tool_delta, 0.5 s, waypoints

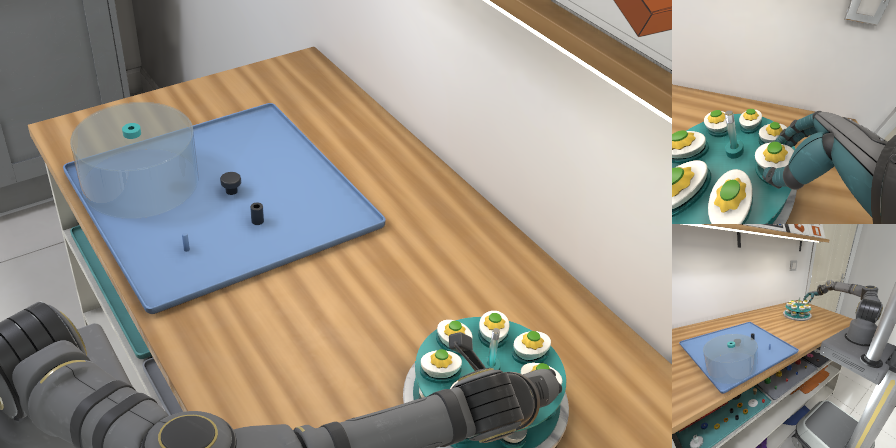R 231 910 762, -16 82 55, 96 0 27, 33, tips 12 15 104, 20 60 106, 5 61 105. Base. Camera 1021, 0 64 77, 100 0 0

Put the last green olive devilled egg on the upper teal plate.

R495502507496521502497t500502500i500499499m500499500
